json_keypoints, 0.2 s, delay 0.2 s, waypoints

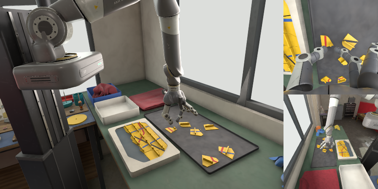R 454 290 68, 0 0 -100, 81 58 0, 20, tips 0 -23 176, 30 122 159, 0 20 178, -30 124 157. Base. Camera 470 -570 560, -20 91 -36, 98 18 -8
{"arm": {"points": [454.4, 290.2, 187.8, 438.1, 278.6, 67.9, 470.3, 301.6, 67.8], "thumb": [0.0, -22.7, 175.8], "index": [30.3, 122.0, 159.4], "middle": [0.0, 20.3, 177.7], "ring": [-30.3, 124.3, 157.0]}, "base": [0.0, 0.0, 0.000]}

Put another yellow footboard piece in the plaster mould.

{"arm": {"points": [454.3, 290.2, 162.8, 441.7, 281.2, 42.8, 466.7, 299.0, 42.8], "thumb": [0.0, -17.7, 175.8], "index": [30.3, 124.2, 157.9], "middle": [0.0, 16.3, 177.7], "ring": [-30.3, 124.0, 157.2]}, "base": [0.1, 0.0, 0.000]}
